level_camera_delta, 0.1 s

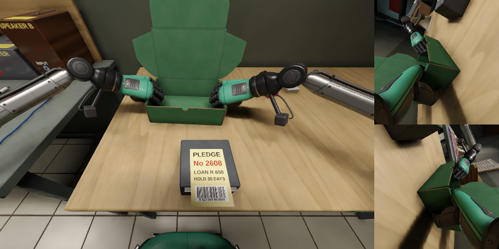R 127 311 361, -8 84 53, -100 -5 -6, 5, tips 14 41 123, 21 63 124, 4 61 125, -13 60 121, -27 63 109. L -126 307 375, 19 86 48, -98 15 11, 4, tips 17 -40 122, 24 -57 123, 4 -59 123, -12 -60 121, -27 -62 109. Base. Head 0 30. Camera 335, 0 76 65, 100 0 0

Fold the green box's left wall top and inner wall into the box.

R502521501502499498495t504514495i500499499m500498499r500499500l500500500 L502505502503501499496t503467481i497517493m500506497r501504498l501503499 B500500500
